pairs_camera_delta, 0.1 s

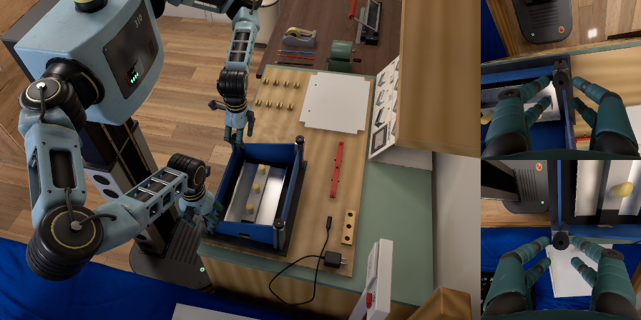R -98 157 988, 10 60 79, 96 16 -24, 32, tips 19 -24 131, 19 24 131, -19 24 131, -19 -24 131. L 2 -71 1150, 9 60 79, 41 -75 52, 31, tips 19 24 131, 19 -24 131, -19 -24 131, -19 24 131. Base. Camera 1793, -9 -60 -79

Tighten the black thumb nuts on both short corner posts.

R: position x=+11 y=-1 z=-1 rotation rx=-3.3 ry=-21.1 rz=-27.1 grip=+1 thumb thumb_x=+0 thumb_y=+0 thumb_z=+0 index index_x=+0 index_y=+0 index_z=+0 middle middle_x=+0 middle_y=+0 middle_z=+0 ring ring_x=+0 ring_y=+0 ring_z=+0 | L: position x=+0 y=+0 z=+0 rotation rx=+0.0 ry=-0.6 rz=-0.8 grip=+1 thumb thumb_x=+0 thumb_y=+0 thumb_z=+0 index index_x=+0 index_y=-1 index_z=+0 middle middle_x=+0 middle_y=+0 middle_z=+0 ring ring_x=+0 ring_y=+0 ring_z=+0 | base forward=+0 left=+0 turn_left=+0.0
